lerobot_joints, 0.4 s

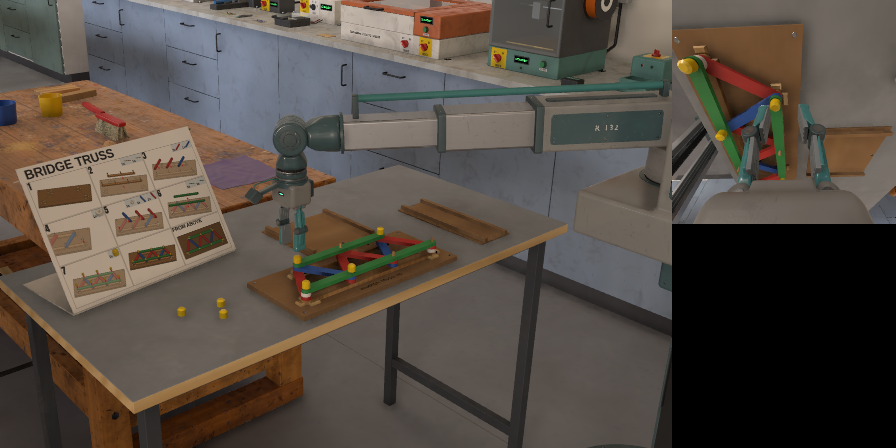R joints -50 87 167 167 0 -87 -40, 564 603 91, 0 0 -100, 100 0 0, 36. Torso joints 671. Base. Camera -697 1589 790, 69 -61 -38, -66 -75 1
{"j1.pos": -49.6, "j2.pos": 86.9, "j3.pos": 166.9, "j4.pos": 167.1, "j5.pos": -0.2, "j6.pos": -87.0, "j7.pos": -40.1, "grip.pos": 38, "t1.pos": 670.6, "forward.pos": 0.0, "left.pos": 0.0, "turn_left.pos": 0.0}

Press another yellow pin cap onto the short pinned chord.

{"j1.pos": -54.6, "j2.pos": 87.3, "j3.pos": 220.6, "j4.pos": 220.8, "j5.pos": -0.1, "j6.pos": -87.2, "j7.pos": -35.3, "grip.pos": 38, "t1.pos": 670.6, "forward.pos": 0.0, "left.pos": 0.1, "turn_left.pos": 0.0}
